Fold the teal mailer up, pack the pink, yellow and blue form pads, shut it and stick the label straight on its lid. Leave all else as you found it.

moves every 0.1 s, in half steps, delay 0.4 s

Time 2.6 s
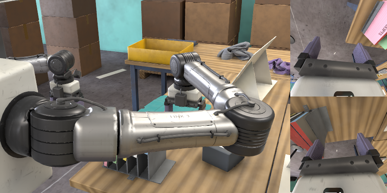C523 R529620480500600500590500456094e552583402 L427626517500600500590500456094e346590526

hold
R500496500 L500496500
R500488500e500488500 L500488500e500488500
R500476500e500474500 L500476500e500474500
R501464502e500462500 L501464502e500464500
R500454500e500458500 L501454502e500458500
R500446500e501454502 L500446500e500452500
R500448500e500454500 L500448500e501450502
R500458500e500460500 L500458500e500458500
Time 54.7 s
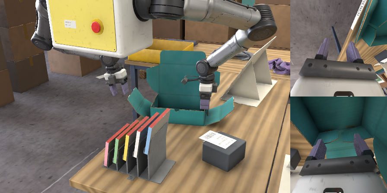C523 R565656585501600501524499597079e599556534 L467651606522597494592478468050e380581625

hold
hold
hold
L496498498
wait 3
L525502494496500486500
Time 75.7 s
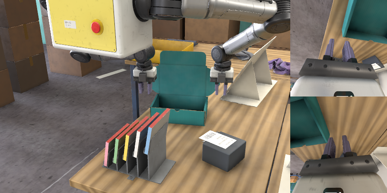C523 R579639576501600500597499477022e608546516 L497639585500600500597500477026e424597622

B484498477
B472497460
L502502492498500501500 B461495446
L496502495 B454492436
B451490431
B452488431
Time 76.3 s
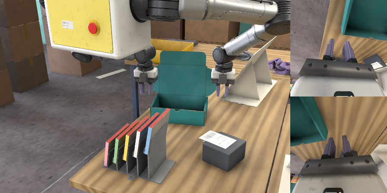C523 R580639568501600500596499473022e607545510 L499639580501600500596500473026e426597620

B455486435
B462486444
B472488456
B482491471
B493496487
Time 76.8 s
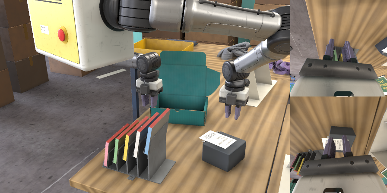C523 R578639515501600499587499450022e591545455 L502639546500600500587500450026e441597604

hold
hold
hold
hold
hold
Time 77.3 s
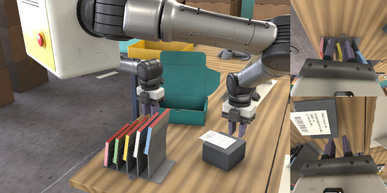C523 R575639489501600499580499441022e578545423 L503639529500600500580500441026e450597591

hold
L464482489502498504500
L429464475503494509500
L416464459506490509500e497508493
L423476446507488507500e526496491
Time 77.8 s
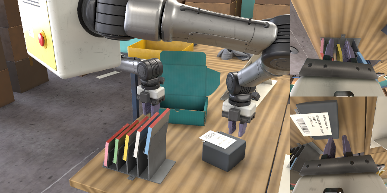C523 R575639490501600499581499441022e578546424 L503639530500600500581500441026e450597592

L428492435507486507500e549492483
L431508430509484508500e559494471
L440530432508486513500e547508457
L452546440505488513500e518526449
L470544462503492509500e497526466
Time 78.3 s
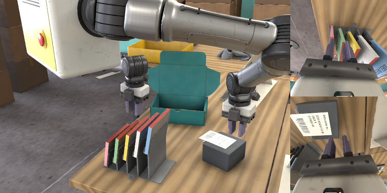C523 R575639490501600499581499441022e578546424 L486632520494600504584507447026e450598591

L486530488
L499514502
L500506503
hold
hold
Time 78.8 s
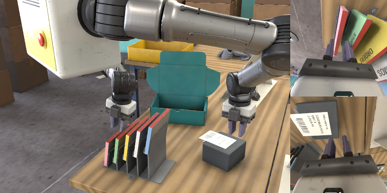C523 R575639490501600499581499441022e578546424 L473641506485599508588517457026e458601581

hold
hold
L500498500
L502498501
hold
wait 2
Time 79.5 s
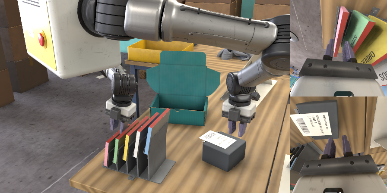C523 R575639490501600499581499441022e578546424 L473642506485599508588517456026e457602581

L496518499
L493534500499500502500
L492542501
L494540501500502500500
L496526499
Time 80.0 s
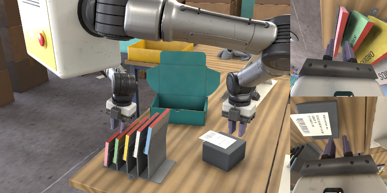C523 R575639490501600499581499441022e578546424 L473642507485599508588517456026e457601581

hold
hold
hold
L502500501500500500494
hold
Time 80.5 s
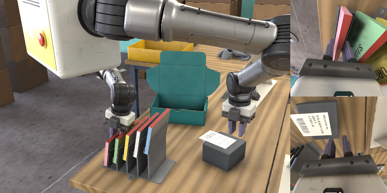C523 R575639490501600499581499441022e578546424 L472651506484598508588518456026e454603581

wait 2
L500500500500500500494
hold
L500500500500500500495
hold
L501500498500500500496
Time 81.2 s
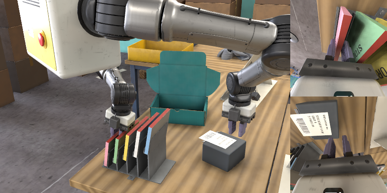C523 R575639490501600499581499441022e578546424 L472651507484598508588517456016e454603581

hold
L501494498
L503482500e510494502
L504466498e515490503
L507450497e519490501
L508440496e521490498
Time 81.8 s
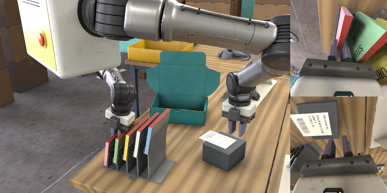C523 R575639490501600499581499441022e578546424 L472651507484598508588518456012e454603581

L508436496e530486499
L520440514503510502500e559454514
L540448547510526507500e592408540
L559460580516536509500e602372554
L565474592518540510500e588362552
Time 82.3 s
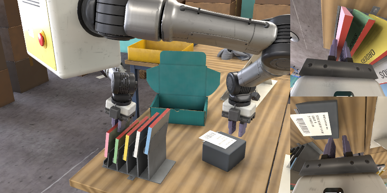C523 R575639490501600499581499441022e578545424 L473639506484598508588517456012e458601581

L565488592516540509500e555384543
L564494591516540509500e526416535
L565498592517538507500e511436530
L565500592517538507500e509440526
L566500590515538506500e507444522
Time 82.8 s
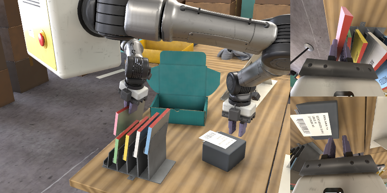C523 R575639490501600499581499441022e578546424 L485629522483596523572528436012e478577590

L566500590515538506500e505450518
L566502590517538507500e507450515
L566502590517540507500e500464514
L568500588517540507500e495474514
L566502590517538507500e498474510
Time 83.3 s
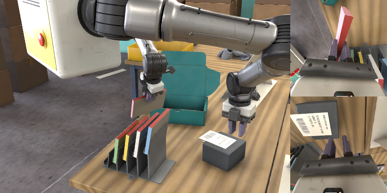C523 R575639490501600499581499441022e578546424 L503629546488590542544542421012e482559598

L568506588517538507500e504470505
L566512587517540507500e507476500
L564520586517540507500e498498503
L561532584517540507500e487524505
L545532565514532505500e484530506
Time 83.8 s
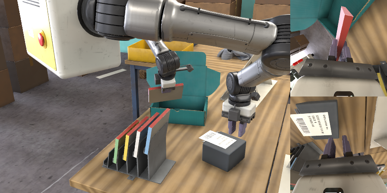C523 R575639490501600499581499441022e578545424 L521630570500582557512557419012e482549602

L521518529e491518503
hold
L500500497
L498500499500500500500
L500514503
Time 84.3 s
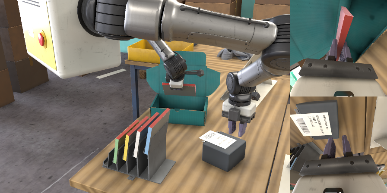C523 R575639490501600499581499441022e578545424 L535636591515574566483567428012e481550602

L503540509503500500500
L504558512506500499500e490558486
L504564512507500497500e488564482
L502560514507500497500
L504552512
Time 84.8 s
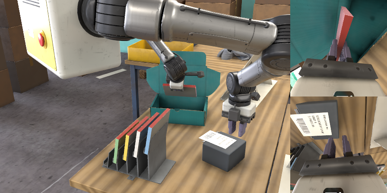C523 R575639490501600499581499441022e578546424 L535638591515574566483567428012e481551602

L503542509
L501536508
L502524504
L502510501
hold
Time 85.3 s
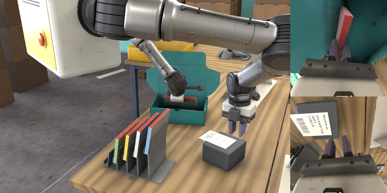C523 R575639490501600499581499441022e578545424 L536654595516571569484571431012e479565597

hold
hold
hold
L499500502500500500540
L499500502500500500540
L500500500500500500540
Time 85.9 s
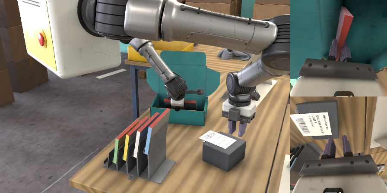C523 R575639490501600499581499441022e578545424 L537658595516571569484571431012e479569595

L501500498500500500540
L500500500500500500540
L500500500500500500540
L500498500500500500536
hold
L500500500
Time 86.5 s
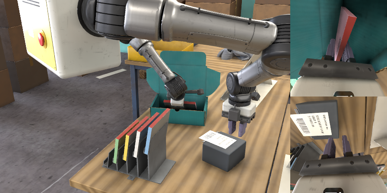C523 R575639490501600499581499441022e578545424 L537658595516571569484571431027e479569595

hold
hold
L500504503496500502500
L501512506489500502500
L501520506478500504500
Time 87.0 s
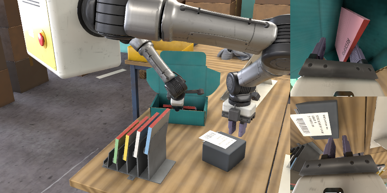C523 R575639490501600499581499441022e578545424 L537658595516571569484571431072e479569595

L500526500470500508500
L499530494465500508500e492502509
L498534489465500508500
L496530488465500508500
L496526485465500508500
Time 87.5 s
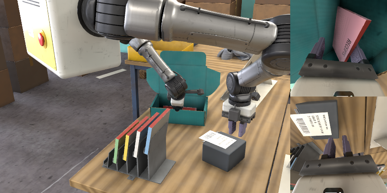C523 R575639490501600499581499441022e578545424 L537660596515577563482564425072e478569596

L498518486468500507500
L496506485474500506500
L497464481485500504500
L494420477
L496396475e493434541
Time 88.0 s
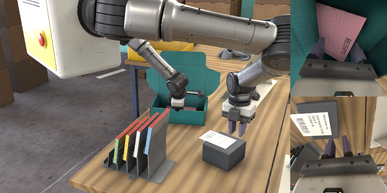C523 R575639490501600499581499441022e578546424 L536668593508593536479537409072e475571598

L493400478e495434535
L496438485
L497478493
hold
hold
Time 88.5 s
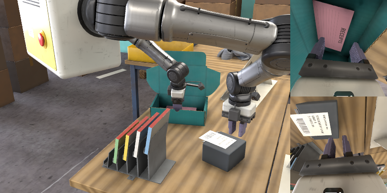C523 R575639490501600499581499441022e578546424 L535656588505597524478525406072e472563605

L481484465500484500460
L460468428498468499460
L449462409498462499460e502496501
L448464410499460502500e508498496
L450462411499460502500
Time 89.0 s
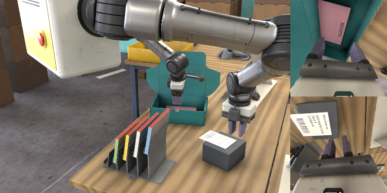C523 R575639490501600499581499441022e578545424 L534648586505597524478525406072e472558607

L450460411499458502464
L448462410499458502500
L448462410499460502500
L448462410499460502500e520514478
L451464410499460502500
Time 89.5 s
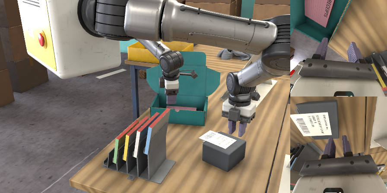C523 R575639490501600499581499441022e578546424 L522639565498597524510524403053e472558607

L452468408498460499500
L454470405498460499500
L455476403498460499500
L460482399498460499500
L464492397498460499500e531542434
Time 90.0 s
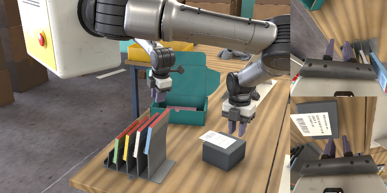C523 R575639490501600499581499441022e578545424 L509628541489597520544523413026e477563601

L467502397497458498500e542522429
L472522400498458496500e532528430
L477538411496460495500e512546433
L483542444497474498500
L489538480
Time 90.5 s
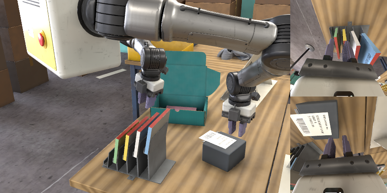C523 R575639490501600499581499441022e578546424 L497623515484598514573521435026e483574587

L495536504
L495538507
L495536504
L495532504e480522501
L498518503e483518500
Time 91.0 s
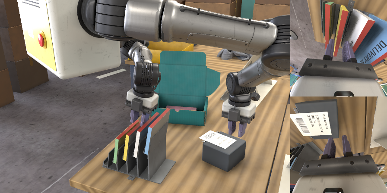C523 R575639490501600499581499441022e578546424 L492631497484598508588518456026e487582574

hold
L500500500
hold
hold
hold
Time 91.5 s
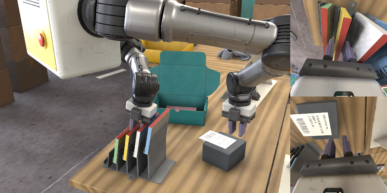C523 R575639490501600499581499441022e578546424 L491639498484598508588518456026e482587574

L500500500500500500494
hold
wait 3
L500500500500500500494
hold
L500500500500500500495
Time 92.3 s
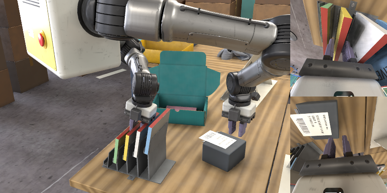C523 R575639490501600499581499441022e578546424 L491639498484598508588518456026e482587574

hold
hold
L503494500
L503482500501500498496
L504466498
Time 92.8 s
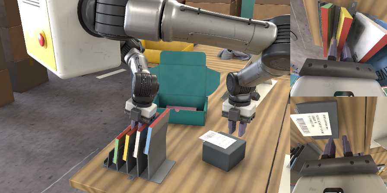C523 R575639490501600499581499441022e578546424 L491639498484598508588518456012e482587574

L505450496
L508440496
L508436496
L520434514502508501500e528456509
L536434547507522505500e543412530
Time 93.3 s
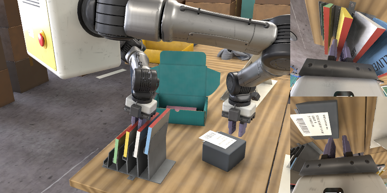C523 R575639490501600499581499441022e578546424 L491634498484598508588518456012e483586574

L550442576511534508500e547378545
L553456593514540507500e532380549
L551474599515542506500e509406550
L547488604514542505500e492430550
L546500605514540505500
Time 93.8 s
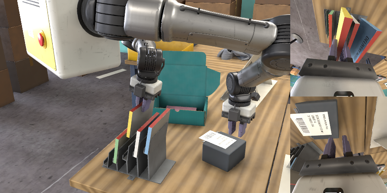C523 R575639490501600499581499441022e578546424 L497617503484598513583521447012e490575577

L546508605515540503500
L546514605515540503500
L543520606517540504500
L542524605517540507500
L542528600517540507500
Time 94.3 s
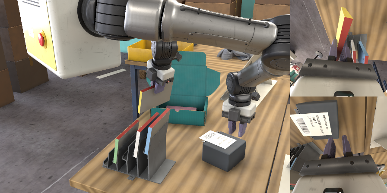C523 R575639490501600499581499441022e578546424 L510613530487594531557533424012e492551590

L544532601517538507500
L542534600520538506500
L541540599521538508500
L541544595521540508500
L540550589521540508500e489524505
